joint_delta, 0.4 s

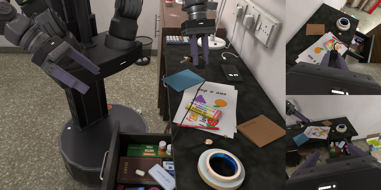R joints 20 -23 -9 143 45 42 66, 409 -234 346, 60 50 -62, 70 -71 11, 110. L joints -15 5 -12 122 -5 26 152, 528 149 307, 45 -28 -85, -51 -86 1, 26. Torso joints 473. Camera 891 -465 676, -59 53 -61, 67 74 0

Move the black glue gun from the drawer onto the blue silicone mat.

R500499500501500499500500 L524428463610387491594474
